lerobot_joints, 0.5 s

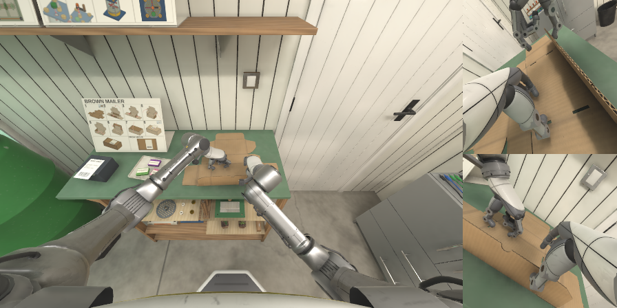R joints 11 12 -37 111 -10 -68 40, 581 -73 66, 22 11 -97, 96 12 24, 38, tips 13 15 132, 16 92 132, 6 47 80, -11 44 71. L joints 36 19 -33 80 61 -71 -44, 648 64 6, 1 -1 -100, -18 98 -1, 27, tips 15 -21 122, 17 -81 123, 6 -47 80, -11 -44 71. Torso joints 858. Base. Head 0 48. Camera 129 0 696, 67 0 -74, 0 -100 0
{"right_j1.pos": 10.7, "right_j2.pos": 12.5, "right_j3.pos": -37.4, "right_j4.pos": 111.2, "right_j5.pos": -10.3, "right_j6.pos": -67.7, "right_j7.pos": 40.4, "right_grip.pos": 37, "right_thumb_x.pos": 13.0, "right_thumb_y.pos": 15.4, "right_thumb_z.pos": 131.5, "right_index_x.pos": 16.2, "right_index_y.pos": 91.7, "right_index_z.pos": 132.0, "right_middle_x.pos": 6.4, "right_middle_y.pos": 47.5, "right_middle_z.pos": 80.2, "right_ring_x.pos": -10.7, "right_ring_y.pos": 43.7, "right_ring_z.pos": 71.4, "left_j1.pos": 36.5, "left_j2.pos": 19.2, "left_j3.pos": -33.5, "left_j4.pos": 79.9, "left_j5.pos": 61.0, "left_j6.pos": -71.1, "left_j7.pos": -44.0, "left_grip.pos": 26, "left_thumb_x.pos": 14.8, "left_thumb_y.pos": -20.6, "left_thumb_z.pos": 122.0, "left_index_x.pos": 16.5, "left_index_y.pos": -81.1, "left_index_z.pos": 123.2, "left_middle_x.pos": 6.4, "left_middle_y.pos": -47.3, "left_middle_z.pos": 80.2, "left_ring_x.pos": -11.1, "left_ring_y.pos": -43.7, "left_ring_z.pos": 71.4, "t1.pos": 858.4, "forward.pos": 0.0, "left.pos": 0.0, "turn_left.pos": 0.0, "pan.pos": 0.0, "tilt.pos": 47.9}

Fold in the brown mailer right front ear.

{"right_j1.pos": 10.2, "right_j2.pos": 28.0, "right_j3.pos": -39.7, "right_j4.pos": 117.0, "right_j5.pos": 7.3, "right_j6.pos": -56.5, "right_j7.pos": 26.9, "right_grip.pos": 44, "right_thumb_x.pos": 11.9, "right_thumb_y.pos": 8.5, "right_thumb_z.pos": 133.1, "right_index_x.pos": 16.3, "right_index_y.pos": 93.4, "right_index_z.pos": 134.7, "right_middle_x.pos": 6.3, "right_middle_y.pos": 47.3, "right_middle_z.pos": 80.5, "right_ring_x.pos": -10.7, "right_ring_y.pos": 43.7, "right_ring_z.pos": 71.3, "left_j1.pos": 36.5, "left_j2.pos": 18.7, "left_j3.pos": -34.4, "left_j4.pos": 78.0, "left_j5.pos": 60.4, "left_j6.pos": -70.7, "left_j7.pos": -44.6, "left_grip.pos": 36, "left_thumb_x.pos": 13.9, "left_thumb_y.pos": -16.6, "left_thumb_z.pos": 123.2, "left_index_x.pos": 14.7, "left_index_y.pos": -93.0, "left_index_z.pos": 127.4, "left_middle_x.pos": 6.4, "left_middle_y.pos": -47.3, "left_middle_z.pos": 80.1, "left_ring_x.pos": -11.1, "left_ring_y.pos": -43.7, "left_ring_z.pos": 71.3, "t1.pos": 857.5, "forward.pos": 0.0, "left.pos": -0.1, "turn_left.pos": 0.0, "pan.pos": 0.0, "tilt.pos": 47.9}
